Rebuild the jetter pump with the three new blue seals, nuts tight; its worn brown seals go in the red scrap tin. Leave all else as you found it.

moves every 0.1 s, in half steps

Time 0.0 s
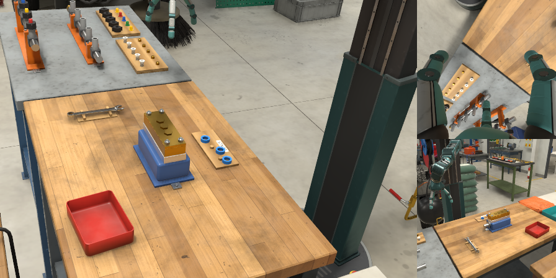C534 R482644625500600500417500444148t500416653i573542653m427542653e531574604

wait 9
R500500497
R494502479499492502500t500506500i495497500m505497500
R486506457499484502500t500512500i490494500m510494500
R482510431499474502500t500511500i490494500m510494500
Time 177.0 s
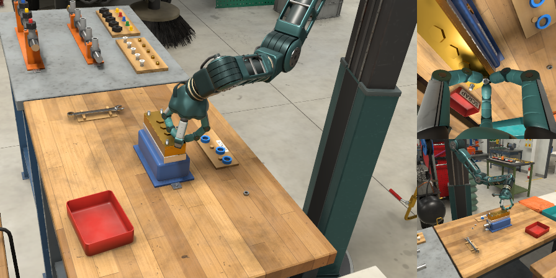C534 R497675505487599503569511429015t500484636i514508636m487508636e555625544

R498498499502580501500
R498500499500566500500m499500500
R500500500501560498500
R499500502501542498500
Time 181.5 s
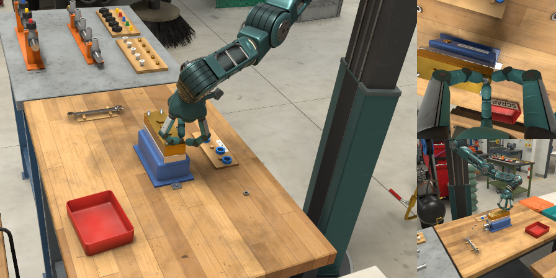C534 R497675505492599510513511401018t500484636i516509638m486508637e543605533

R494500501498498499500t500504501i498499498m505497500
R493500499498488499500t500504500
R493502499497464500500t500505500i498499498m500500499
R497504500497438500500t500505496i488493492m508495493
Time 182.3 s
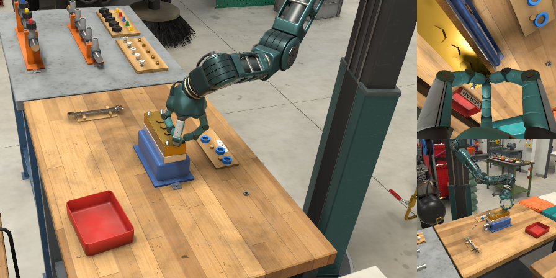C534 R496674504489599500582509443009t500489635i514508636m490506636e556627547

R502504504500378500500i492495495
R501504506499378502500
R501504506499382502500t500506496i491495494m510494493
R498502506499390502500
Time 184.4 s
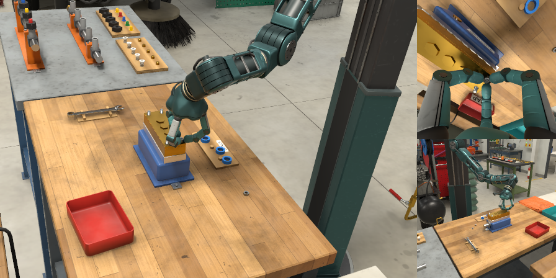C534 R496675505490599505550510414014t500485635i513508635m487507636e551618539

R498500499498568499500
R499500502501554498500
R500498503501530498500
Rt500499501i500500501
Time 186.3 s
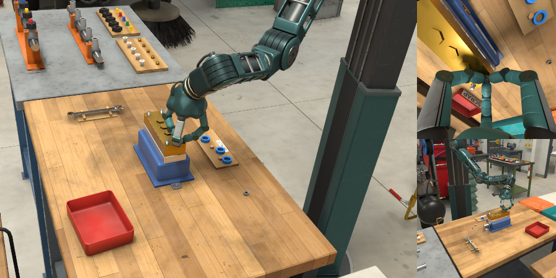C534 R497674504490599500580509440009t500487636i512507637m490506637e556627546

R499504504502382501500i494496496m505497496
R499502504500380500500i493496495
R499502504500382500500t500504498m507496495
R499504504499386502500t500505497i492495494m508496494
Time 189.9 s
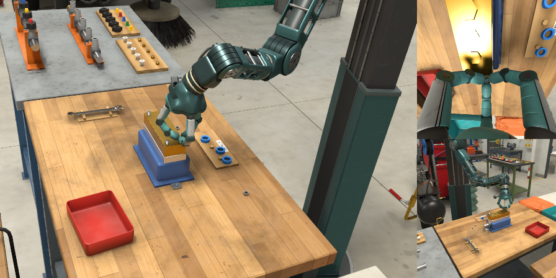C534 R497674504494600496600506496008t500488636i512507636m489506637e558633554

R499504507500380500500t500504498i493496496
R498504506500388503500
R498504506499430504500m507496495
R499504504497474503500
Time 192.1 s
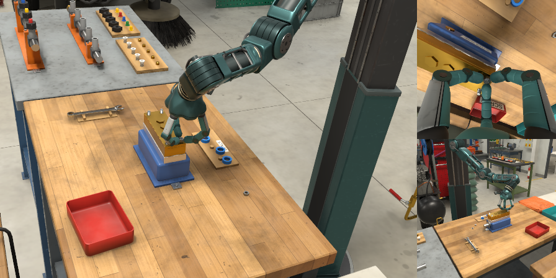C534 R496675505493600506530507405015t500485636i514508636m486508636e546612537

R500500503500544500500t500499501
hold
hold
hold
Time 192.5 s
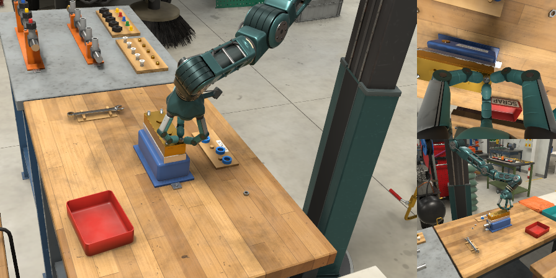C534 R497674505494600507511507401016t500484636i514508636m486508636e543606534

Rt500503500i497498500m502499501
R499502502500492497500t500505500i496498500m504498501
R499504502500468497500t500505500i496498500
R499504502500440500500t500505500i496497500m505497500
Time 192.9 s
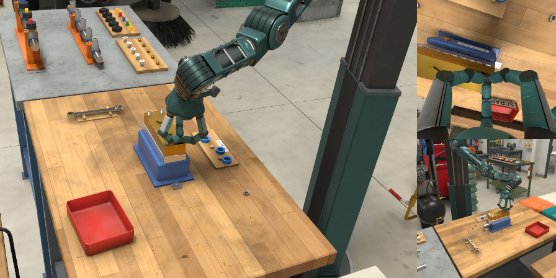C534 R497674505495600506521507402009t500488636i512507637m489506637e544609535

R502502501499412502500t500499500i499499499m501499499
R502504501500392500500t500508493i487492489m512493489
R500506503500382500500t500510491i485491486m515492486
R500504503502380501500t500510493i486492488m514492488
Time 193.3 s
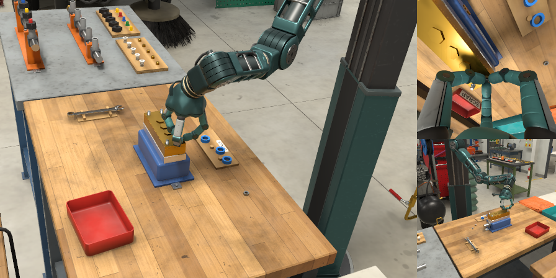C534 R497674505493600500582506443008t500489635i512507636m490506636e555627547

R501504506500380503500
R501504506500378500500i485491487m515491487
R501504506500378500500t500510493i484491487
R499504504499388502500t500511492i484491486m516491485
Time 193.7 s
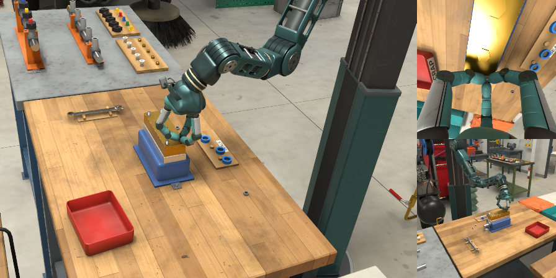C534 R497674504496600494596506528008t500489635i511507636m489506637e559636559

R499502504497430503500
Rt500512492i483490485m518490485
Rt500512491i482490484m518490483
hold
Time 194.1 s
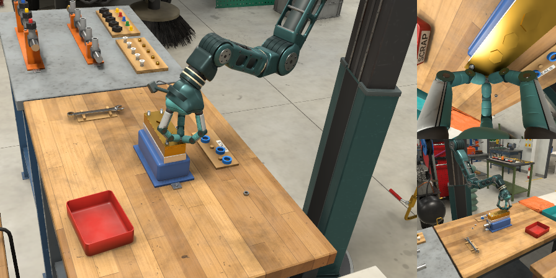C534 R497674504497600492583507556008t500489635i511507636m489506637e559637563

Rt500510493i485492488m515491487
Rt500503498i495497496m506497496
R499504504502506501500t500499500i501500500m499500500
R499504504502528501500t500498500i501501500
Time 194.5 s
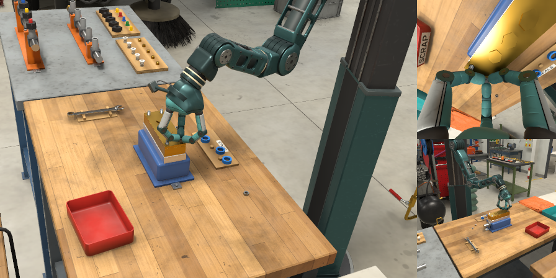C534 R497674505496600492585508552009t500488635i511507636m489507637e559637563

R499504504501554498500t500498500i502501500m498501500
R500504503503584497500t500497500i503502500m498501500
R500504500504606498500i502501500
R500502497504616501500
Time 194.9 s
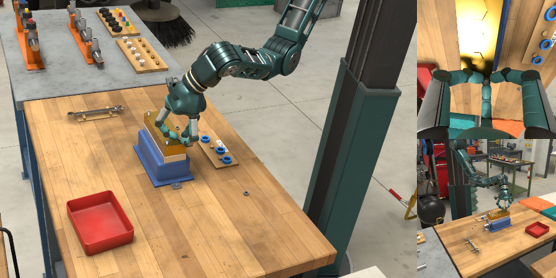C534 R497675505494600498599505488015t500485635i514508636m486508637e559634556

R498500496503618500500
R497498497501618498500
R496498499501616498500m500500499
R498498499501604498500t500500501
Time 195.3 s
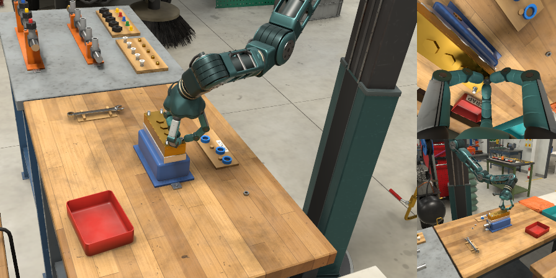C534 R496675505496600503554505416015t500485635i514508636m486508636e551621542

R500498500500590497500t500499501
R499500502500574497500
R500500503501542498500
R500500503501514498500
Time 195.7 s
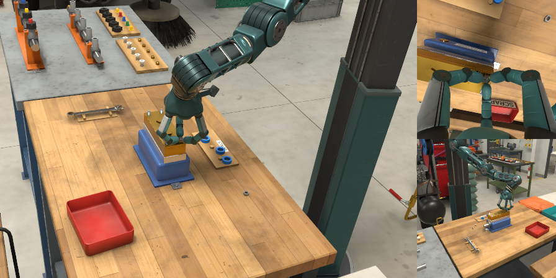C534 R497674505499600505514505401016t500484636i514508636m486508636e542606534

Rm500500501
hold
Rt500504500i497498500m503499501
R499502504500498500500t500505500i496498500m504498500
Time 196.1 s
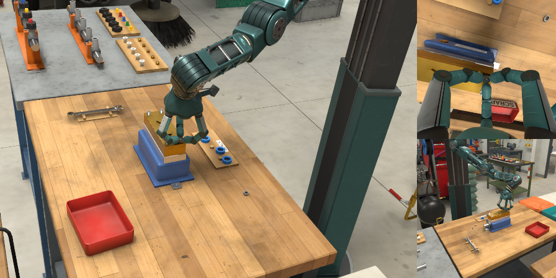C534 R497674505499600505514505401012t500486636i513507636m487507637e541605534

R499502504500490500500i496498500m504498500
R500504503500466500500t500499500i498499500m504497500
R499504502500438500500t500501499i498499499m502499499
R502504501500408500500t500503498i495497496m504498496
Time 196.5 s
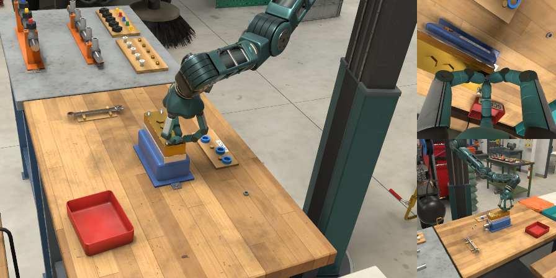C534 R497674505498600504546504411009t500487636i512507637m490506637e546613537

R500504503500388500500t500504498
R502504504500382500500i494496496
R502504504502380501500m505497497
R501504506502378501500
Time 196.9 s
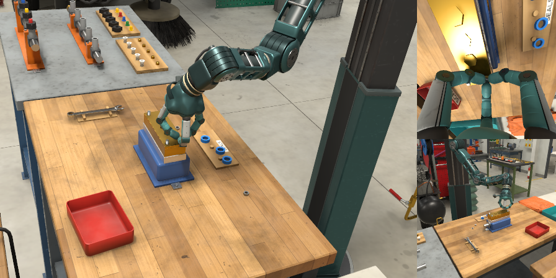C534 R497674505496600501597504478008t500488635i511507636m489506636e556629549

R501504506500378500500m506497496
R501504506499380502500
R499504504499394502500
R499504504500438503500
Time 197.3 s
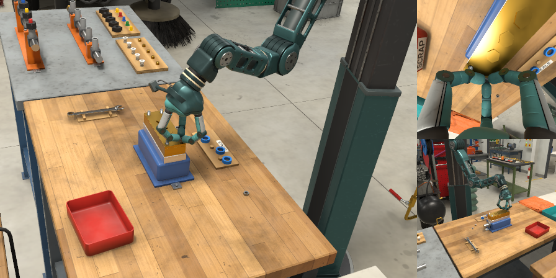C534 R497674505497600497584504554008t500488635i511506636m489506636e558636560

hold
R499504504499496502500
hold
hold
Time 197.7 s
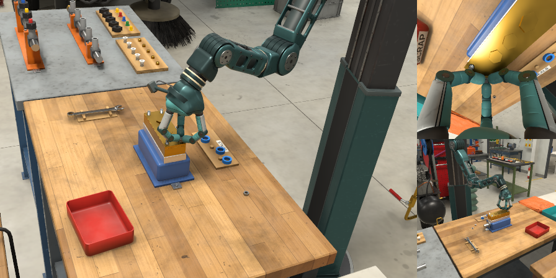C534 R497674505496600497582505557008t500488635i511506636m489506636e558636561

R499504504500502500500t500502499i496498497m505497497
R499504504500506500500t500501500i499499500m501499500
R499504504503530500500t500499500i501500500m499500500
R499504504503558500500t500498500i502501500m499501500
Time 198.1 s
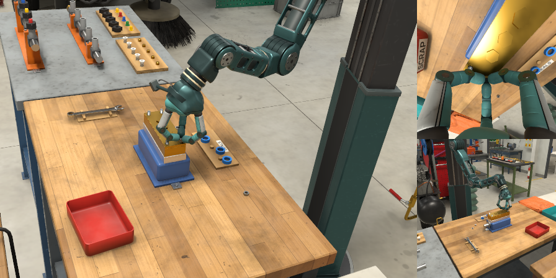C534 R497674505496600498590505543009t500488635i511506636m488507637e559636560

R500504503500588500500t500497500i503502500m498501500
R500504500500608500500
R498502499502616501500
R497500497502618501500
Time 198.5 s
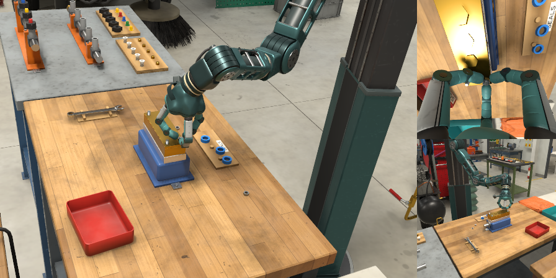C534 R497675505496600502594504465015t500485635i513508636m486508637e557630551

R497500497500618500500m500500499
R498498499500616500500
R500498500502604501500
R500498500502592501500
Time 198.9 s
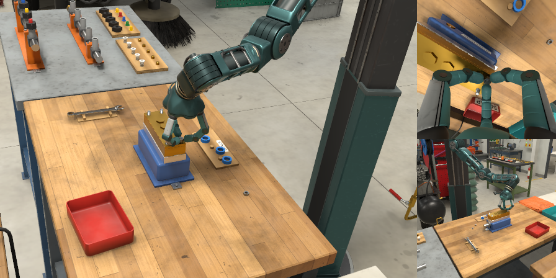C534 R497674505498600505538505408015t500485635i514508636m486508636e547615539

R500500500500574500500
R499500502500542500500
hold
Rm500500501
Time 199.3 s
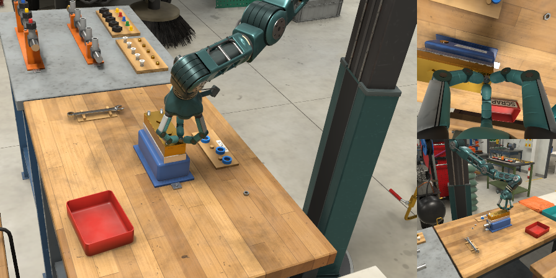C534 R497674505499600505512505401015t500485635i514508636m486508636e541604534

hold
Rt500503501i497498500m502499501
Rt500504501i496498500m504498500
R500504503500490497500t500504501i496498500m504498500
R500504503500462497500t500499500i501500500m504498500
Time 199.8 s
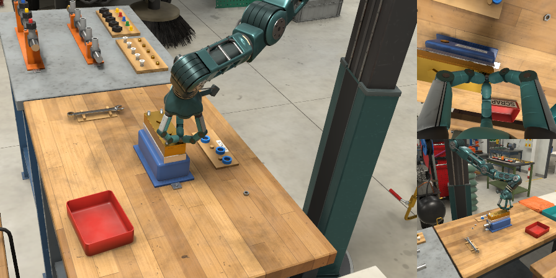C534 R497674505499600505515505401009t500488637i512507637m489507636e541605534

R500504503500434500500m504498500
R502504501500406500500t500504498i494497497m504498497
R503506503500388500500t500505498i493496497
R503504505500380500500i493496496m504498496
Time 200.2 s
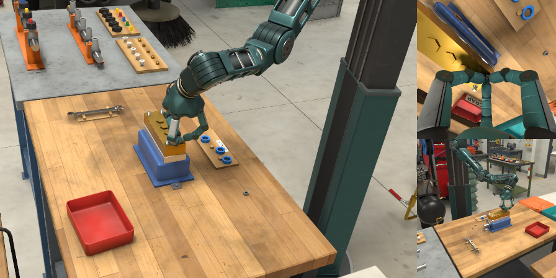C534 R496674504497600503571504429009t500488636i513507637m490506637e551621542

R502504507502378501500t500504498m505497496
R501506506500378503500t500505497i493496495m507496495
R501506506499380502500i493496495m508495494
R501506506500380500500
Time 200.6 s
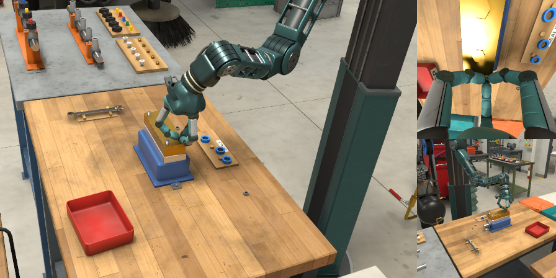C534 R497674505496600499599504511008t500488636i511507637m489506637e558633555

R499506504500394503500t500506496i491496494m509495493
R499504504499438504500
R499504504499478502500t500507496i490495493m510494492
Ri490495492m511494491
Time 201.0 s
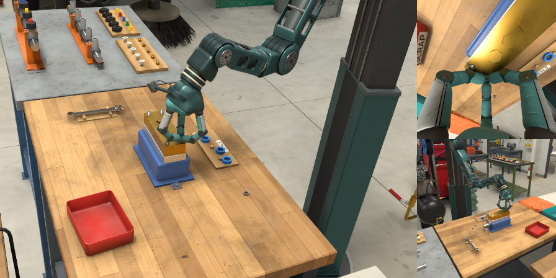C534 R497674505496600497582505557008t500488636i511506636m489506637e558636561

Rt500508495i489495492m512493491
Rt500505497i492496495m508495494
R499506504502502501500t500501499i498499499m502499499
R499506504502510501500t500499500i501500500m499500500
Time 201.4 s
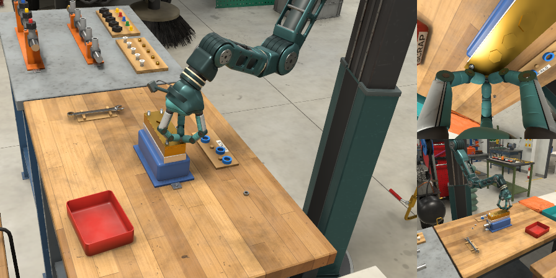C534 R497674505496600497583505556008t500488636i511506636m489506636e558636561

R499506504502536501500t500498500i502501500m499501500
R499504504500566500500t500497500i503502500m498501500
R500504503500592500500m498501500
R500502500502610501500t500498500m498501500
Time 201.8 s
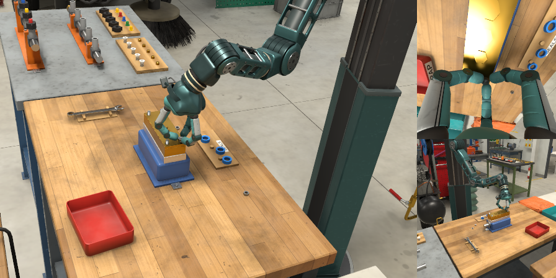C534 R497674505496600500600504504015t500485636i514508636m486508637e559634556

R500500497502618501500
R498500496502618501500
R497500497500618500500
R497498500500614500500
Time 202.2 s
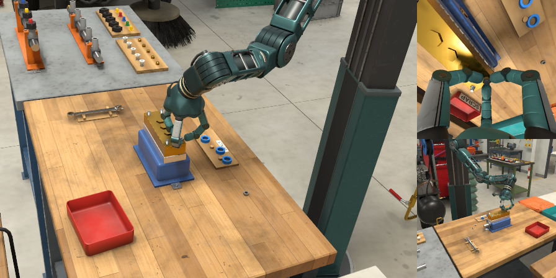C534 R497674505497600503565504424016t500484636i514508636m485508637e552623543

R499498502502602501500
R500500500502590501500t500500501
R500500500500568500500
R499500502500534500500
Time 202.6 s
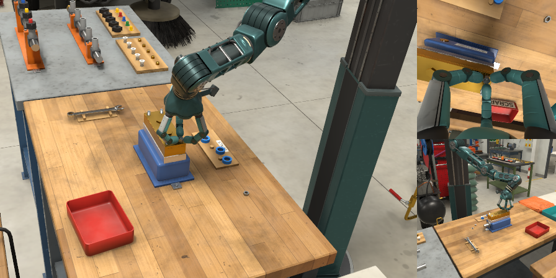C534 R497674505499600505513505401016t500484637i514508636m486508636e542606535

R499502504
hold
hold
R499502504t500505499i496498500m504498500
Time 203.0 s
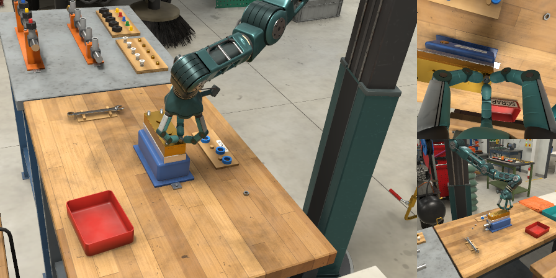C534 R497674505499600505512505401015t500484637i514508636m486508636e541604534

R499502504500494497500t500505500
R499504502500468497500t500505500i496498500m504498500
R500504500500440500500t500504500i500500499m504498500
R502504501499412502500t500499500i499499499m501500500
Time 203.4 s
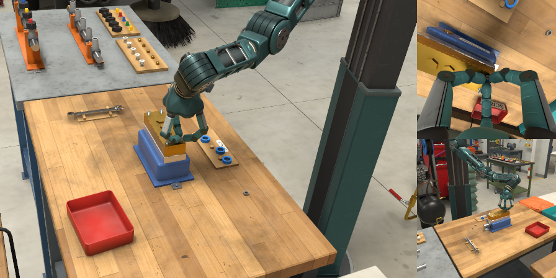C534 R496674505498600504541505409009t500489637i513507637m489506637e545611537

R502506501500390500500t500503497i494497496m504498496
R502506501500382500500
R503504503502380501500t500503498
R502504504502380501500m506497496
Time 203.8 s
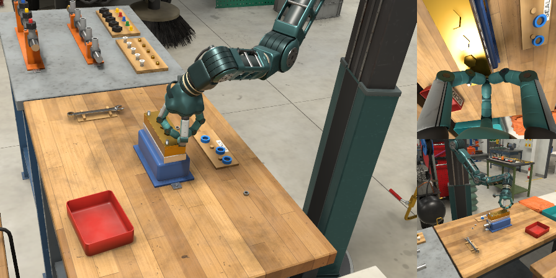C534 R497674505496600501596504473008t500489635i511507636m488507636e555628548

R502504504500378500500i494497497m507496496
R502504504499378502500t500504498m508496495
R502504504499388502500i493496496m508495494
R501504506499430502500
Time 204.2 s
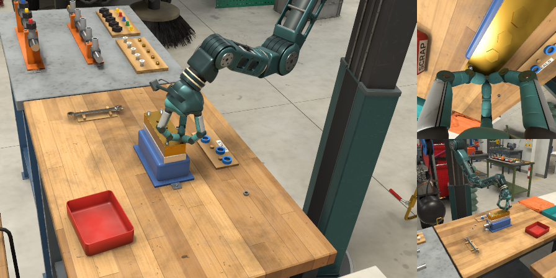C534 R497674505496600497585504552008t500489636i511506636m489507636e558635560

R501504506499474502500t500506497i492496495m509495493
Rt500506496m510494492
Ri491495494m511494492
Rt500505497i493496495m508495494
Rt500502499i498499499m503498498
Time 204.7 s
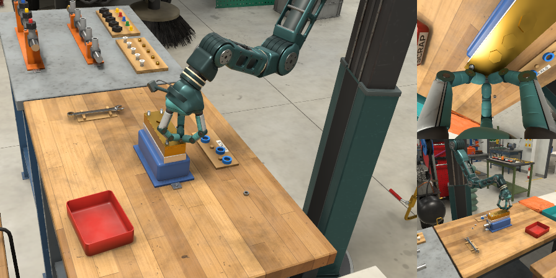C534 R497674505496600497583505556008t500489636i511506636m489507636e558636561

R502506504500506500500t500499500i501500500m499500500
R502506504500532500500t500498500i501501500m499501500
R502506504501560498500t500497500i502501500m498501500
R502504501501588498500i503502500m498501500
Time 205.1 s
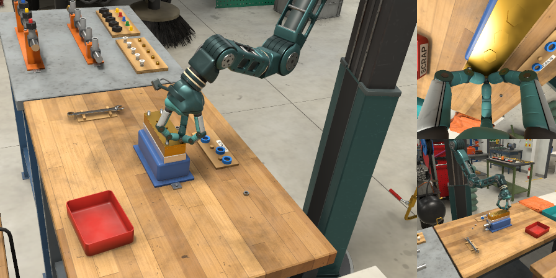C534 R497674505496600498593505536011t500486635i512507636m487507636e559635559

R500504500502608501500t500498500m498501500
R500500497502618501500
R498498496502620501500
R497498497502618501500
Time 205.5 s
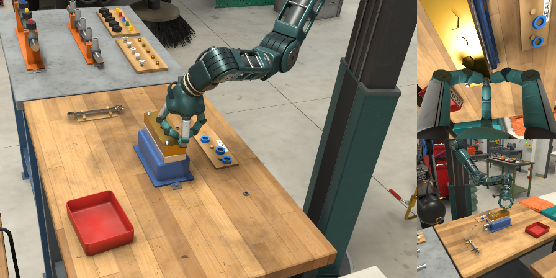C534 R497674505496600502588504453016t500485635i514508636m485509636e555627547

R498500499500614500500
R497500500500604500500t500500501
R499498502500592500500t500499501
R500498500500574500500
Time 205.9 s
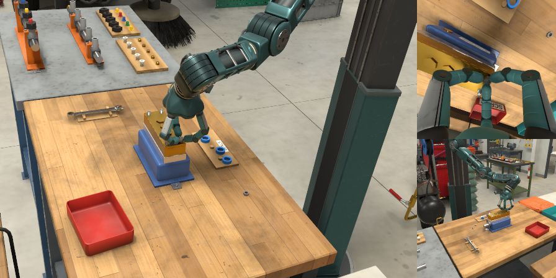C534 R497674505498600504528505404016t500484636i514508636m485509636e544610536

R502500501500540500500
R500500503500514500500
R500504503501502498500
Rm501500501
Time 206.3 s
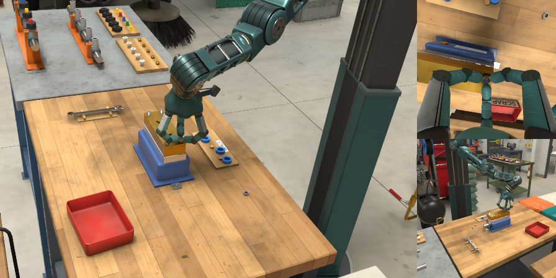C534 R497674505499600505510505401016t500484636i514508636m486508636e541604534

hold
hold
R500504503500498500500t500504500i497498500m503498500
R500504503500492500500t500505500i496498500m504498500
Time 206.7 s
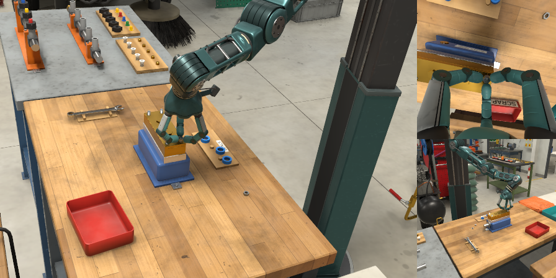C534 R497674505499600505511505401014t500485636i514508636m487508636e541604534

R500502503500470500500t500505500i496498500m504498500
R500502503501442498500t500502500i500500501m504498500
R500502500500412500500t500503498i495497497m504498497
R502504501500390500500i495497496
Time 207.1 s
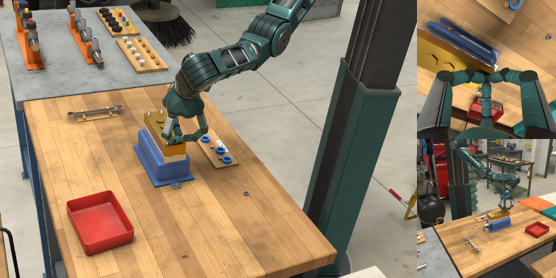C534 R496674505497600504549505413009t500488637i512507637m490506637e547616539

R503504503500380500500
R502504504500378500500m504498497
R502504504500380500500
R501504506502380501500
